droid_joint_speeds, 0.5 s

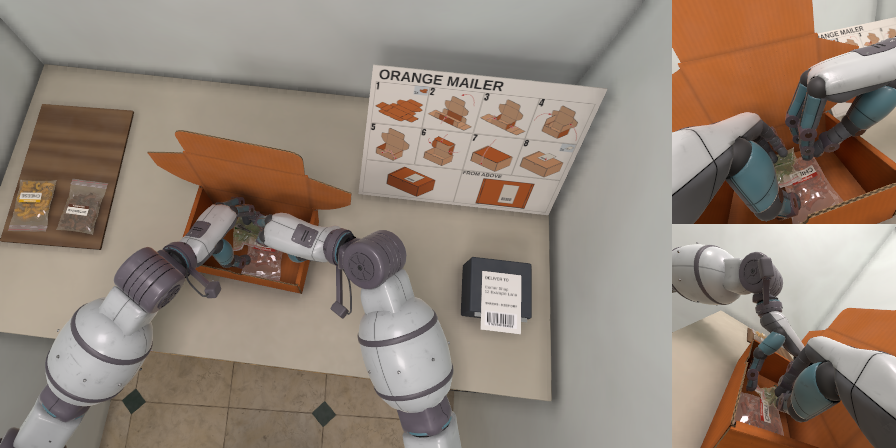R joints 58 24 -28 89 82 -64 -48, 782 -25 968, 18 42 -89, 26 85 46, 0, tips 21 51 153, 30 65 155, 6 64 154. L joints 52 20 -29 102 26 -71 39, 788 32 933, 11 -35 -93, -99 5 -13, 62, tips 22 -17 153, 30 -99 154, 5 -99 154. Torso joints 497. Base. Camera 533 -183 1895, 31 4 -95, 12 -99 0

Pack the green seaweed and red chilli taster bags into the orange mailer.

[0.01, -0.06, -0.04, -0.04, -0.06, 0.04, 0.01, 1.00, 0.000, 0.000, 0.000, 0.000, 0.000, 0.000, 0.000, 0.000, 0.000, 0.01, 0.00, 0.00, -0.01, 0.01, 0.01, -0.01, 0.48, 0.000, 0.000, 0.000, -0.001, -0.002, 0.000, 0.000, 0.000, 0.000, 0.000, 0.000, 0.000, 0.000]
